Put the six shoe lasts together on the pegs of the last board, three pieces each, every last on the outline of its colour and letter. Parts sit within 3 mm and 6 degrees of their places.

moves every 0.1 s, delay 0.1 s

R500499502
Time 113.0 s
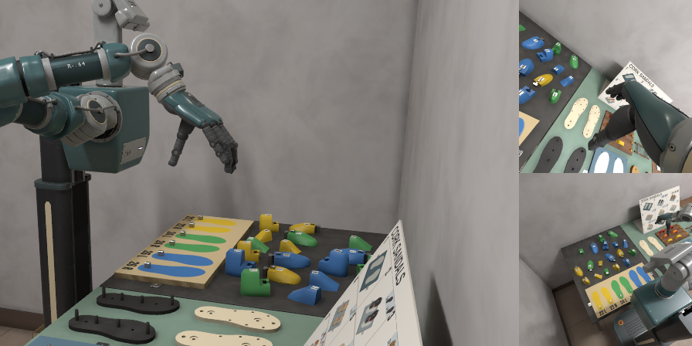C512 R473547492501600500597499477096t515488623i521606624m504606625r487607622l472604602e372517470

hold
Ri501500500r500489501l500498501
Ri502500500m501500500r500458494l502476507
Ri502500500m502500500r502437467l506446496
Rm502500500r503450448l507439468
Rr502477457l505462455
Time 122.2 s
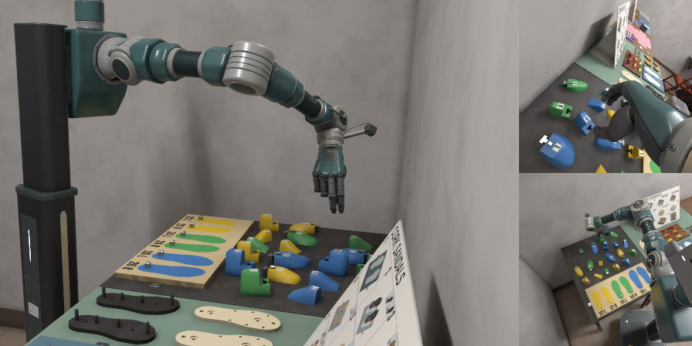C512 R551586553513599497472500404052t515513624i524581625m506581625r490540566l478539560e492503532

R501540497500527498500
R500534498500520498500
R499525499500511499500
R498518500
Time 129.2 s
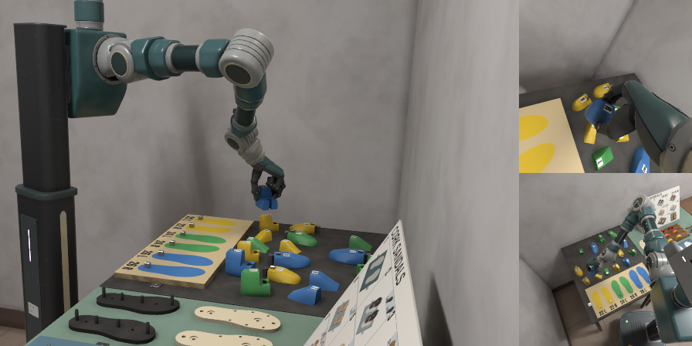C512 R507595616493599513585499552035t515521624i524571625m507572625r490542556l478542551e491498531

R485499522501474500500
R487499518500478500500
R490499513500484500500
R493499509500489500500
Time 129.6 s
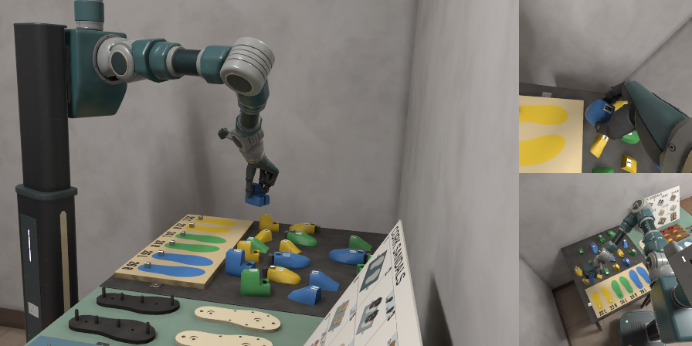C512 R500595625488599510560500580035t515521624i524571625m507572625r490542556l478542551e491503531

R496499505501494500500
hold
hold
hold
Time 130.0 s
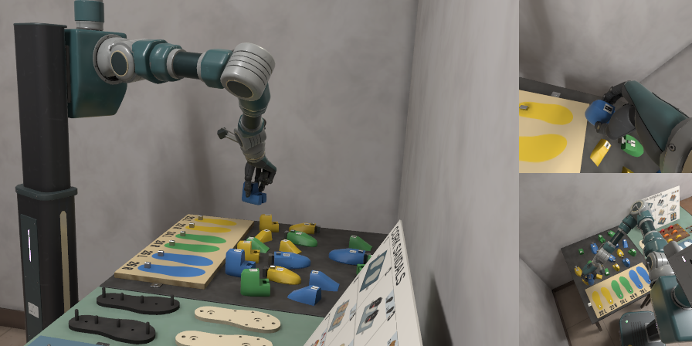C512 R499595628487599509551499586035t515521624i524571625m507572625r490542556l478542551e492505532

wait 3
R499500499
hold
hold
R498499500
R498499500499500499500
B497501494
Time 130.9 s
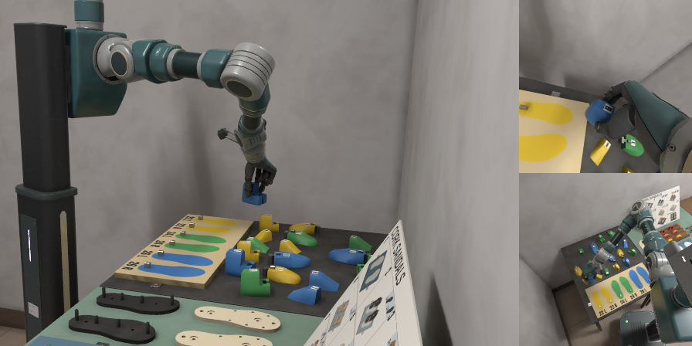C512 R499595628487599509551499586035t515521624i524571625m507572625r490542556l478542551e492505532

B491502484
B484503471
B478504459
R497498498501500500500 B472506448
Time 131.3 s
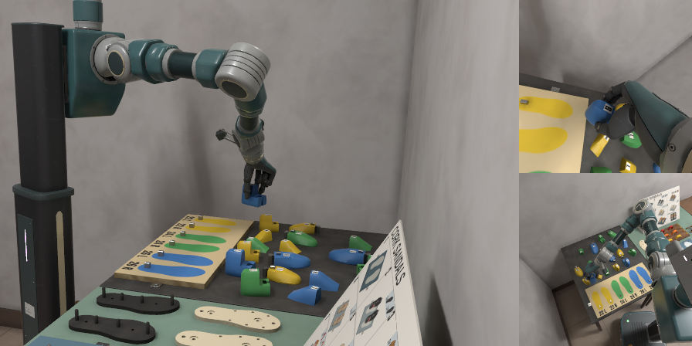C512 R498595621488599509554500584035t515521624i524571625m507572625r490542556l478542551e487505525

B467508439
B463509431
B461510425
B458511420
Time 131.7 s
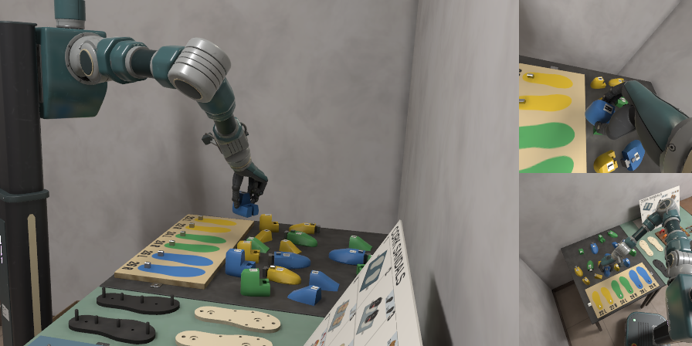C512 R491595593489599511567499574035t515521624i524571625m507572625r490542556l478542551e464504500

B457512418
B456512417
B457511418
R499500501 B458510421
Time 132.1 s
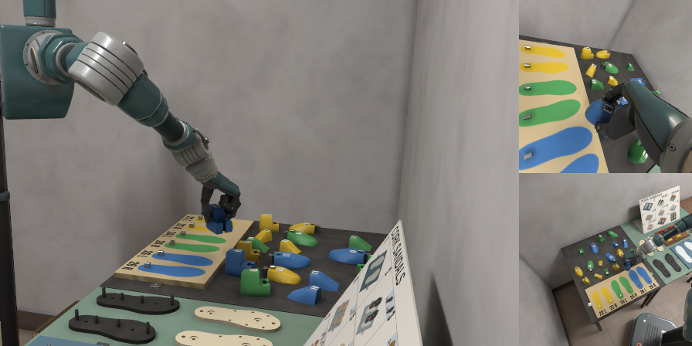C512 R474595556492599514583499556035t515521624i524571625m507572625r490542556l478542551e427504472

B461510426
B464509432
B468508440
B473506450
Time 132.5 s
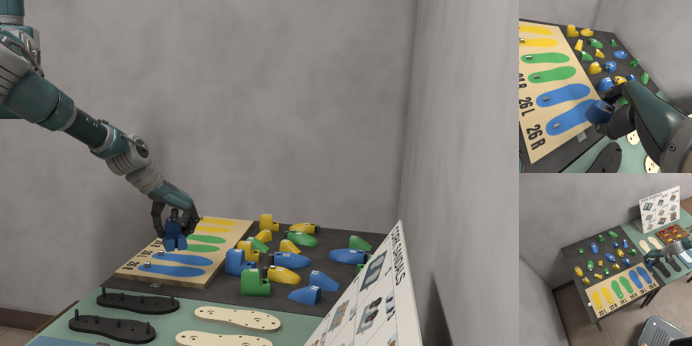C512 R450595526495599515593499537035t515521624i524571625m507572625r490542556l478542551e387505454

B479505461
B485503472
B492502484
hold
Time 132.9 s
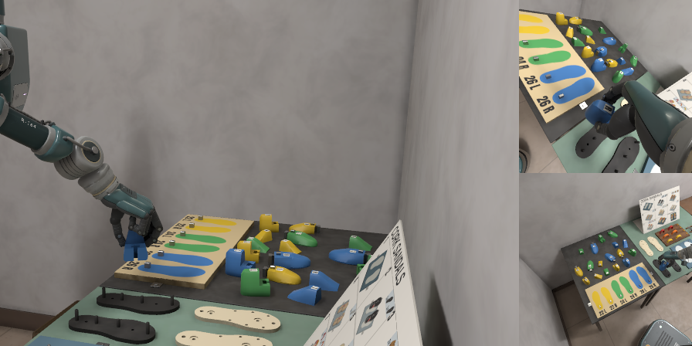C512 R434595512497599516597499526035t515521624i524571625m507572625r490542556l478542551e363505448

hold
hold
hold
hold
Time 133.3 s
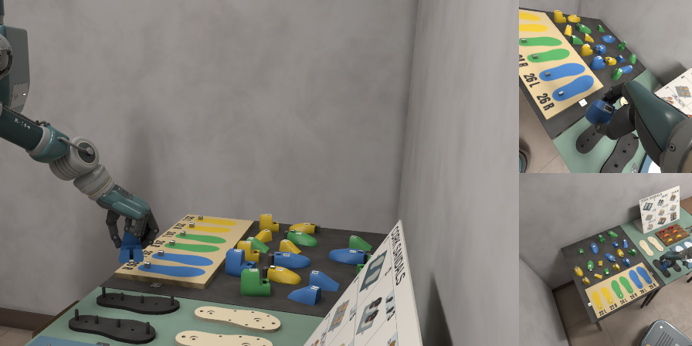C512 R434595511497599515597499525035t515521624i524571625m507572625r490542556l478542551e361505448

R499499507500494500500
R501499513500488500500
R503500520500482500500t501526493i498488497r500501500
R503499524500477500500
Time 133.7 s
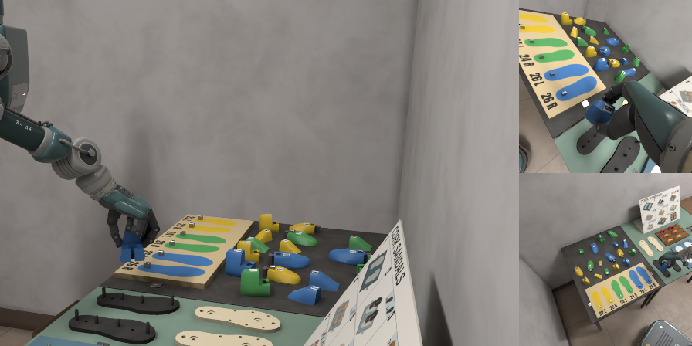C512 R434595513496599515595499532035t515521624i524571625m507572625r490542556l478542551e361507448

R504499529500472500500
R504499532500469500500
R505501535500467500500
R505502536500466499500
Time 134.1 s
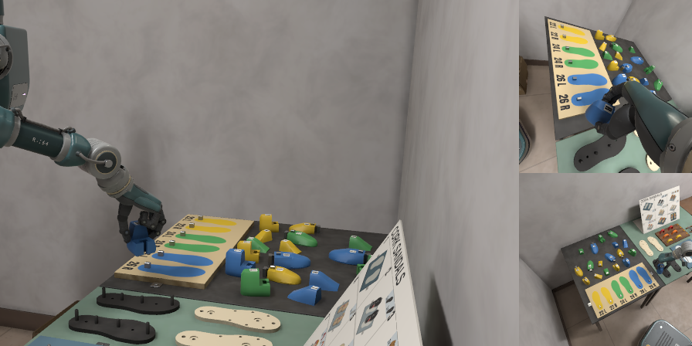C512 R436596524490599512577500564035t515522624i523571625m507572626r490543556l478542551e365518451

R504507536500466499500
R503513533500468499500
R503521526500474500500
R502526518500482500500
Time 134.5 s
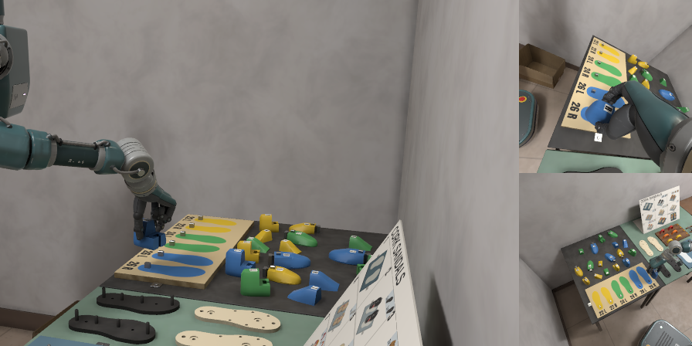C512 R438599538487599507540499592035t515522624i523571625m507572626r490543556l478542551e376535460

R500525509500491500500
R498519503
R499510500500500499500
R499503501
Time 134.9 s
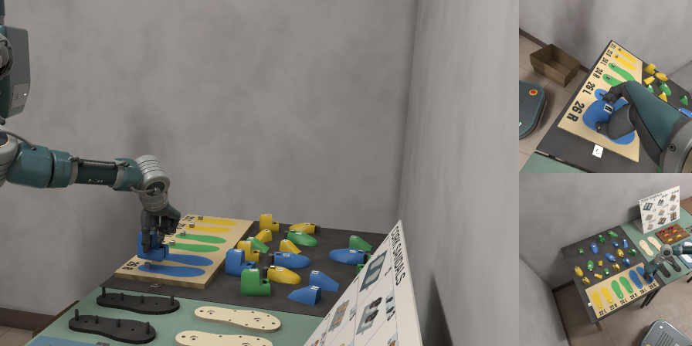C512 R438609542485599504524499597035t515522624i523571625m507572626r490543556l478542551e380543467

hold
hold
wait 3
R500498501
hold
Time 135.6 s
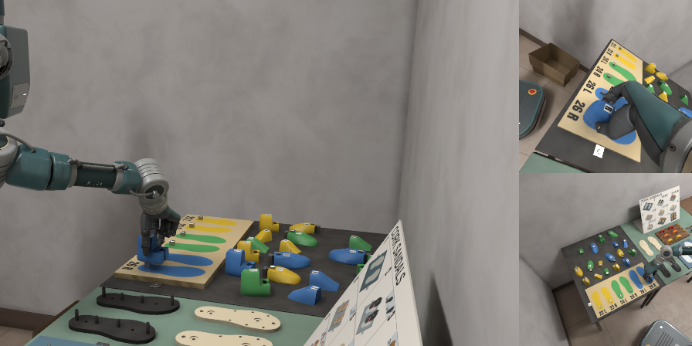C512 R438610542486599504524499597035t515522624i523571625m507572626r490543556l478542551e380543467

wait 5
R499500501
R499501501500499499500
R499502501500498499500
R499504501
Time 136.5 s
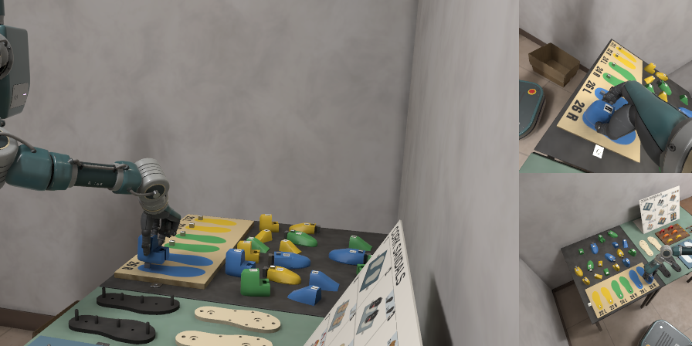C512 R439610542486599504524499597035t515522624i523571625m507572626r490543556l478542551e380543467

R499505500
R499505500
R499505500
R498505501
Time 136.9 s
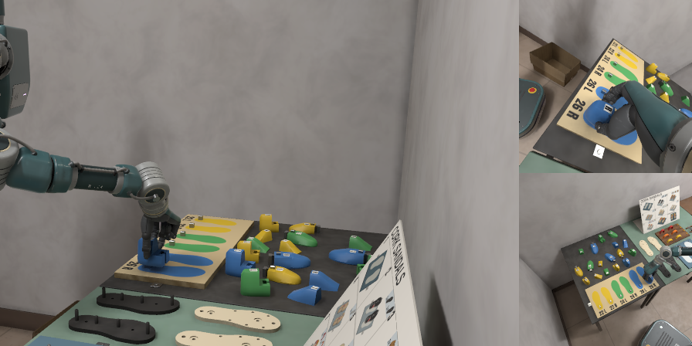C512 R439612542487599504522499597035t515522624i523571625m507572626r490543556l478542551e380544468

R498506501
R499505501
R499505501
R499504501
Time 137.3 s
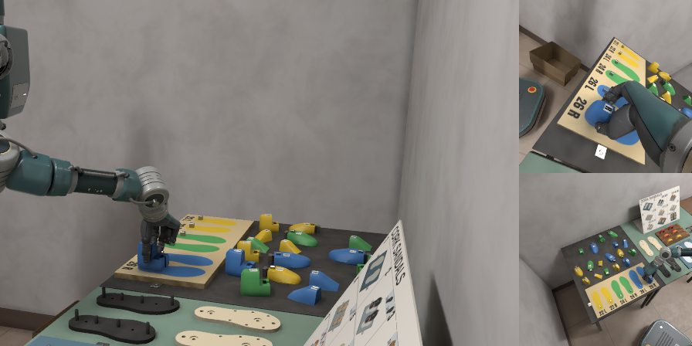C512 R439614542487599504522499597035t515522624i523571625m507572626r490543556l478542551e380545468

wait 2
Rt502519496i499491498m500489497
Rt501507499i500497499m500496499
R499499501t500499500i500501500m500501500
R499498501t500499500i500501500
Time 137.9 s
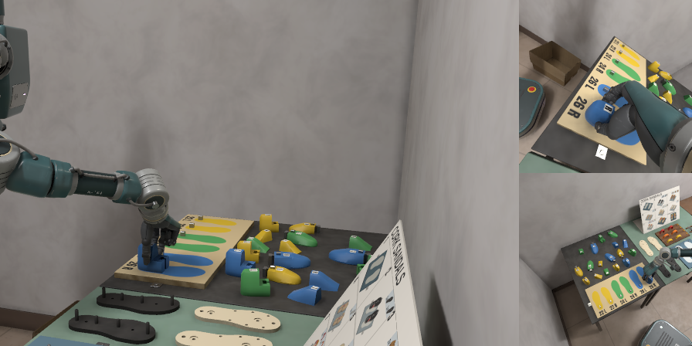C512 R439615542487599504522499597036t515521625i524571625m507573626r490543556l478542551e380546469

R499491501t500499500i500502500m500502500
R499483501t500498500i500502500m500502500
R500473500t500495500i500506500m500505500r500499501l500499501
R502468501t500490500i500511500m500510500r500500503
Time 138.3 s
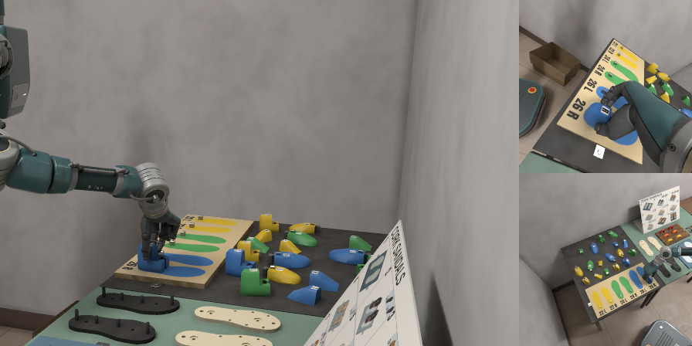C512 R439611543487599504522499597041t515518625i524574625m507575626r490543556l478542551e380545468

R513464501500497502500t500488499i500512500m500511499r500499505l501498505
R524466502500494505500t500492499i500509500r500499503l501499503e525494512
R536476502501492507500t500496500r500498506l501499506e536500524
R540489502501490508500
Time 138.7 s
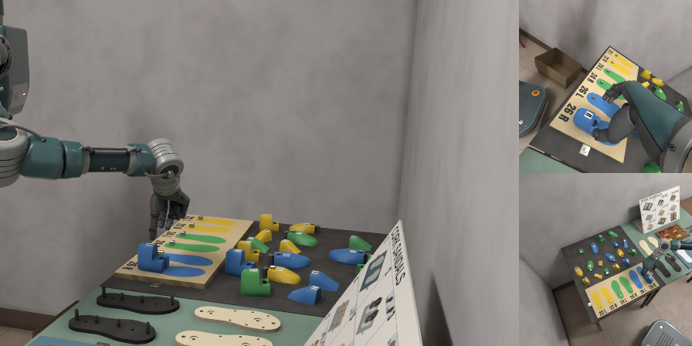C512 R445597543483598504517500599064t515507624i524586625m507587625r490542561l478540555e385541468

R536496502501491507500r500499504l500499504
R529498502500492506500
R521499501499494504500r500500501
R514499501499496502500
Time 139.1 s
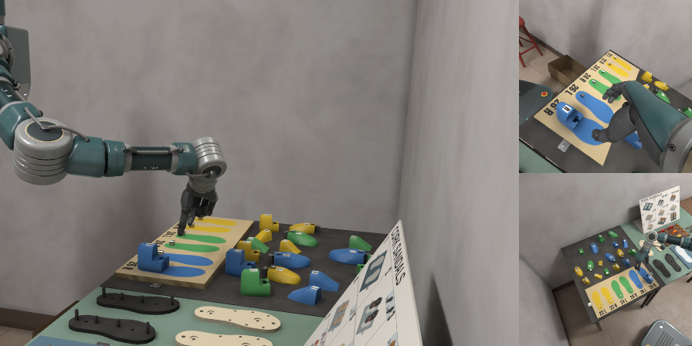C512 R459596543472596502505499600066t515506624i524587625m507587625r490540565l478539559e400542482

R507499501
R501500501500500500500
R499499501
hold
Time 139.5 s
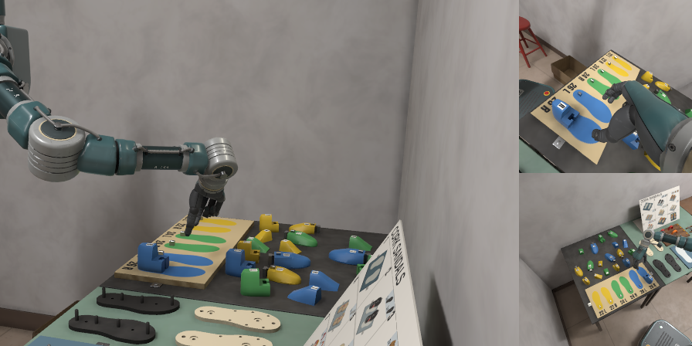C512 R462596543471596501503500600066t515506624i524587625m507587625r490541566l478539559e404542487

hold
B505501500
B513502500
B523504500
B531506500
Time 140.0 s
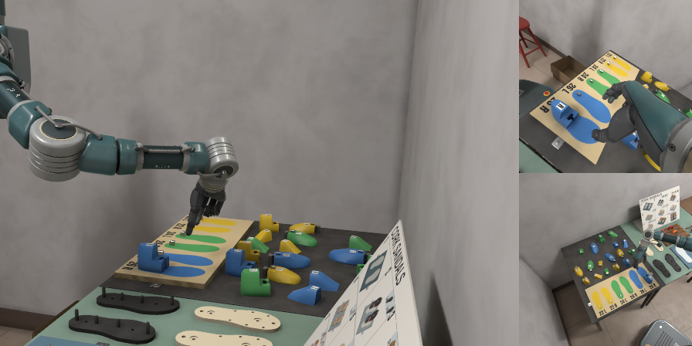C512 R463595544471596501503500600066t515506624i524587625m507587625r490541566l478539559e406542488

B538508500
B544509500
B549509500
B552509500
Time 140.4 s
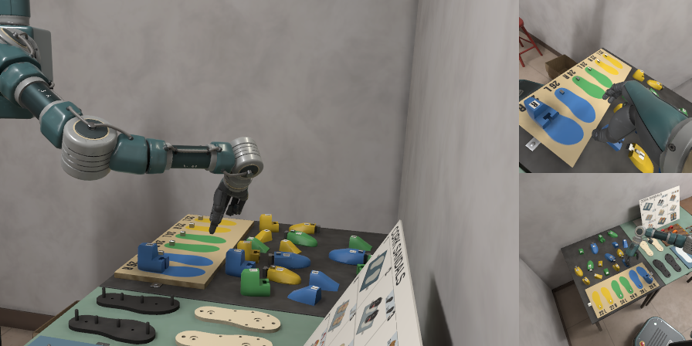C512 R478595549471596501503500600066t515506624i524587625m507587625r490541566l478539559e420542493

B552509499
B551510499
B548509499
B544508500
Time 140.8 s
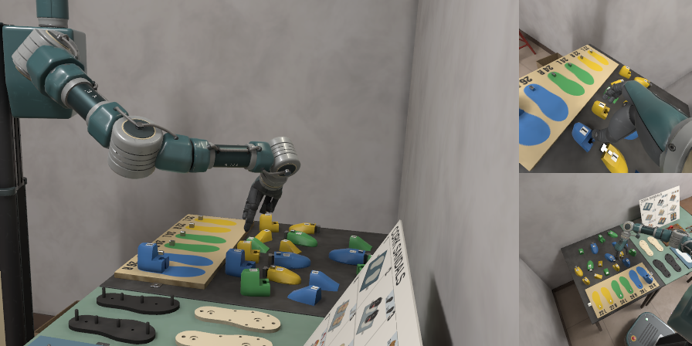C512 R499596556471596501503500600066t515506624i524587625m507587625r490541566l478539559e440542500

B537507500
B530506500
B522504500
B513503500
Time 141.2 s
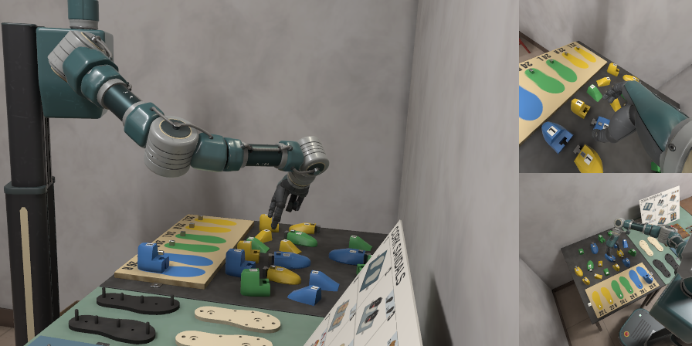C512 R514596561471596501503500600066t515506624i524587625m507587625r490541566l478539559e455542505

hold
hold
hold
hold
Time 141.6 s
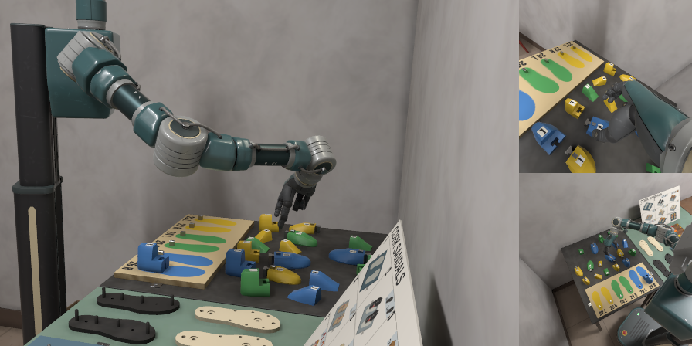C512 R517595562471596501503500600066t515506624i524587625m507587625r490541566l478539559e458542506

hold
hold
hold
hold
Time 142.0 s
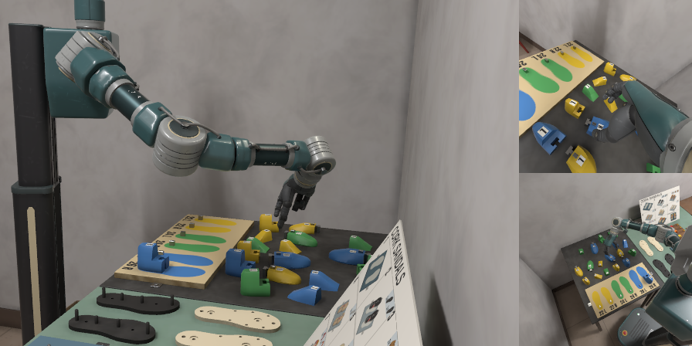C512 R517595562471596501503500600066t515506624i524587625m507587625r490541566l478539559e459542506

R500507500
R501515500
R501523500
R500524500
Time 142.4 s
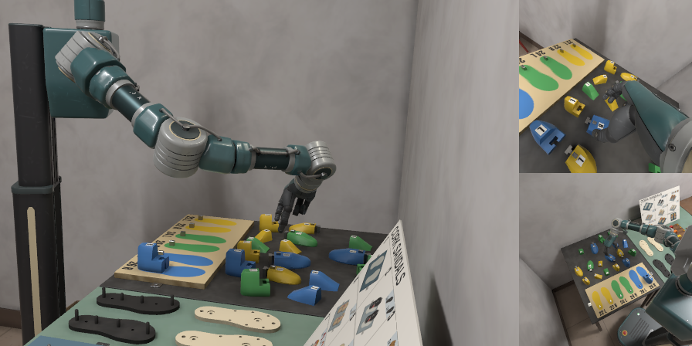C512 R517599562471596501503500600066t515506624i524587625m507587625r490541566l478539559e459543507

R498522501
R498515501
R499507501
R499502501
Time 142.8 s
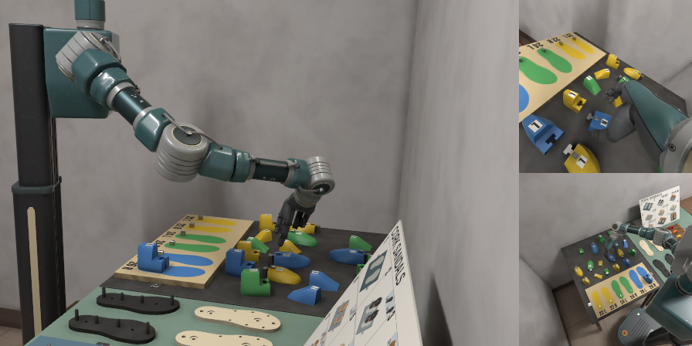C512 R518608562471596501503500600066t515506624i524587625m507587625r490541566l478539559e459546511

hold
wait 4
R498499500
hold
hold
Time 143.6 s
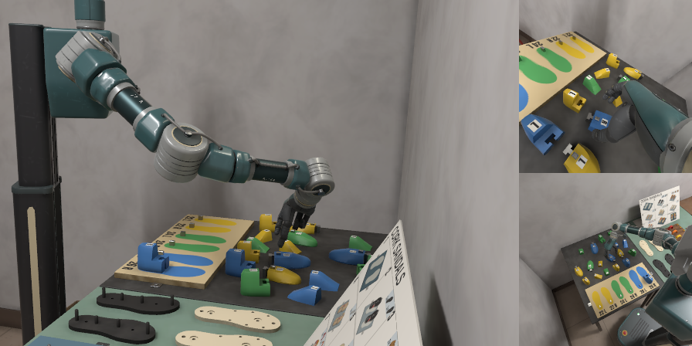C512 R518608562471596501503500600066t515506624i524587625m507587625r490541566l478539559e459546511

hold
R499510501
R499521501
R499529501
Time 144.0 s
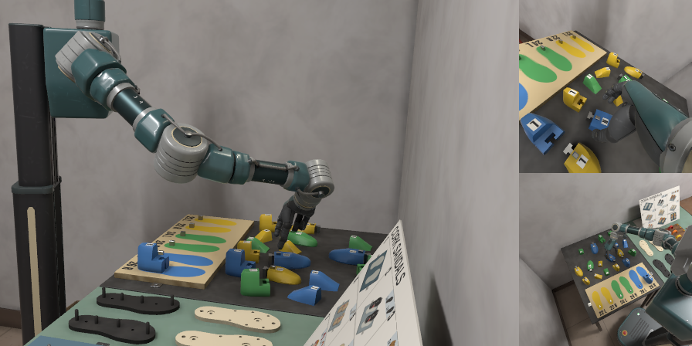C512 R517610562471596501503500600066t515506624i524587625m507587625r490541566l478539559e459547511

R499528500
R498523500500500500500
R499516501
R499508501
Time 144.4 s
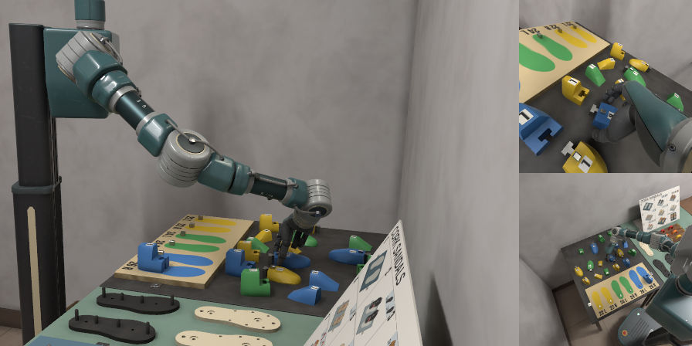C512 R517621562470596501503500600066t515506624i524587625m507587625r490541566l478539559e459550517

R499503501
hold
hold
Rt500503500i500497500m499497500
Rt500505500i500495500m499495500
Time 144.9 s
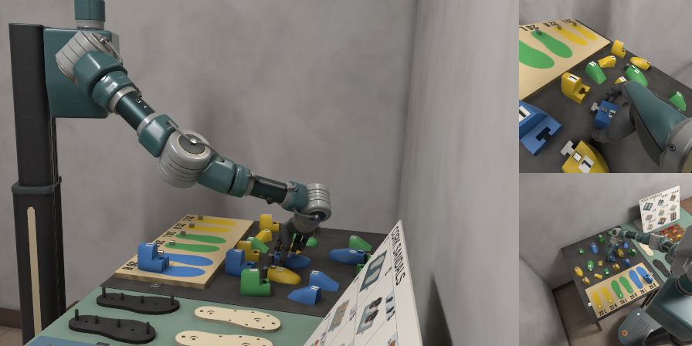C512 R518623562471596501503500600066t515506624i524587625m507587625r490541566l478539559e460551518

Ri500495500
Rt500504500i500495500m500495500
Rt500504500i500495500m500495500
Rt500504500i500495500m500499500
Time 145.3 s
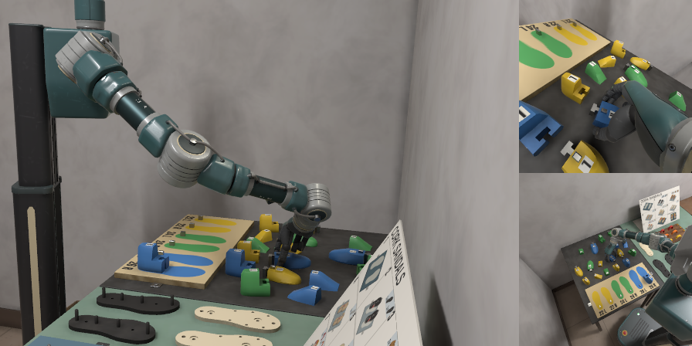C512 R518623562471596501503500600055t515511624i524581625m506582625r490541566l478539559e460551518

Rt500499500i500495500m500501500
Ri500495500
Rt500501500i500500501
Rt501513499i500497500m500494500r500500499l501500499
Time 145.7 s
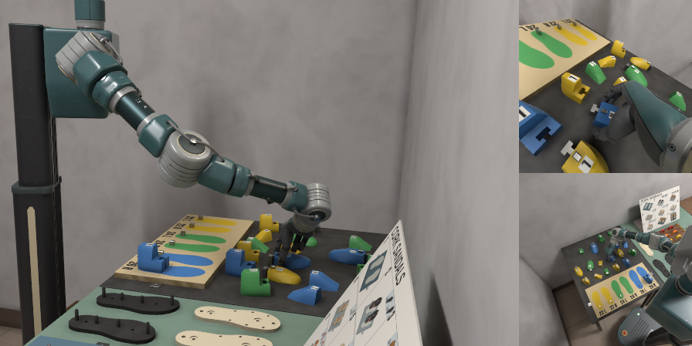C512 R518623562471596501503500600054t515510624i524576625m506582625r490541566l478539559e460551518

Rt502525496i499491498m500489498r500500497l501500497
Rt502530494i499485497m500486497
R499497501r500500497
R499490501t501529493i498483496m500484496r500500497l501501498
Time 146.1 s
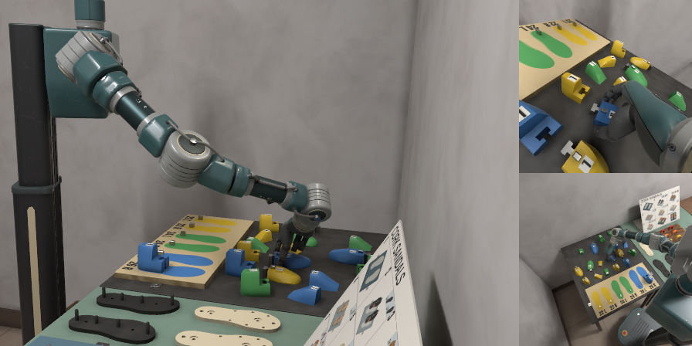C512 R518623562471596501503500600049t516514624i524576625m506581625r490540563l479539557e460551518

R499481501l501501498
R497470500r500500497l501501498e499489484
R494463499t502530493i499485497l500500498
R482462495500502500500r500501497l500500498
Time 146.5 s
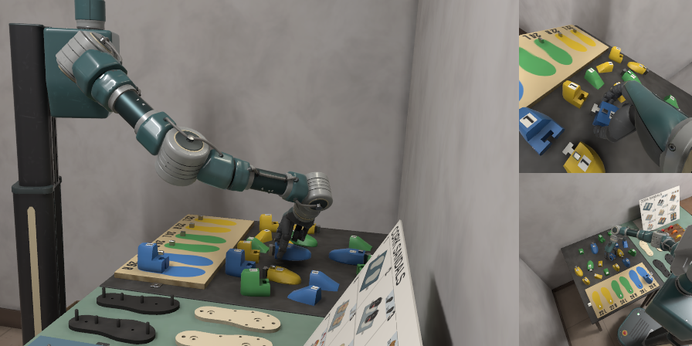C512 R517614562471596501503500600048t515514624i524575625m507580625r490540560l479540554e459549514

R467467491500503500500
R454478486500504499500t503530493i498485497l500501498
R449488484500504499500r499501498
R447496483500504500500
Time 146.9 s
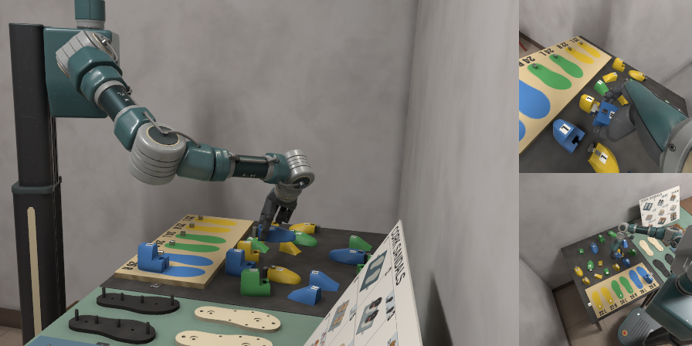C512 R503603557472596502508500600048t515514624i524575625m507580625r490541557l479540552e449545498

R447498484500504500500e459480461
R447499484500505499500e460473463
R446499484500505499500e461467466
R446499484500505500500
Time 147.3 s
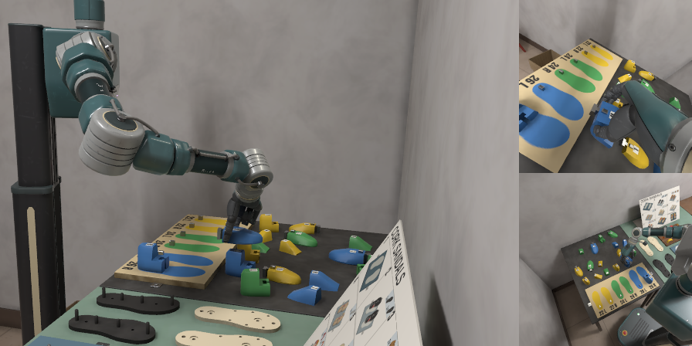C512 R482602550474596504514500599048t515514624i524575625m507580625r490542556l479541551e432537481

R447500484500504500500
R450501484500504499500
R453503485500504499500
R461508488500503500500
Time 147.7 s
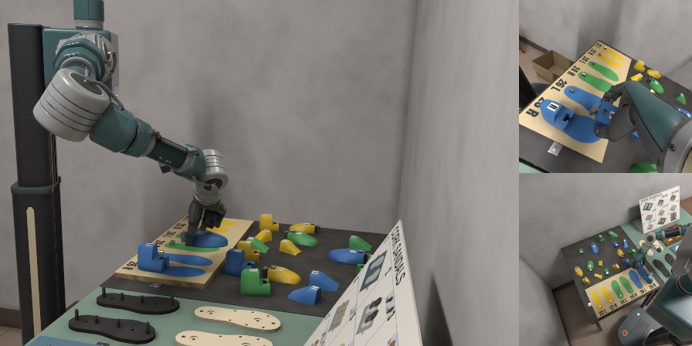C512 R461603543475597505520500598048t515514624i524575625m507580625r490542556l479541551e419520470

R470513492500502500500
R483515496
R493514499
R499509501
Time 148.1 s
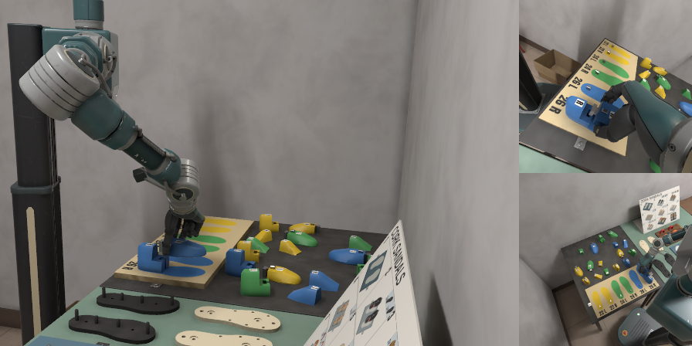C512 R451608539476597506523500597048t515514624i524575625m507580625r490542556l479541551e415511468

hold
R499499501
hold
hold
